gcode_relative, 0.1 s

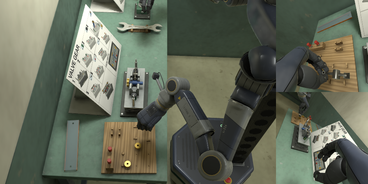R 431 -330 224, 12 27 -96, 37 88 29, 32, tips 15 24 124, 24 70 125, 6 70 125, -10 40 66, -21 39 59. L 419 216 103, 1 0 -100, -84 -54 -1, 1, tips 15 -38 124, 24 -53 125, 7 -53 125, -10 -42 57, -22 -41 51. Base. Camera 416 814 1217, 3 -56 -83, -100 -5 0

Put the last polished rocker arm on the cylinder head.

T1 G91 G1 X0.4 Y-0.1 Z-0.2
T2 G91 G1 X6.1 Y-15.1 Z16.0 A0.0 B-0.2 C-0.2 S0.0
T2 M100 (thumb) 0.6 -1.2 -0.4
T2 M100 (ring) -0.4 -1.0 -0.8
